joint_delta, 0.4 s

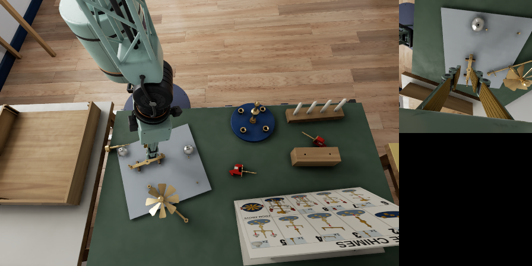R joints 60 47 129 -66 20 -14, 215 -538 893, -31 -9 -95, 32 -95 -1, 34. Torso joints 239. Camera 466 -801 1602, -10 41 -91, 99 3 -10

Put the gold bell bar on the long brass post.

R505528489411503570500
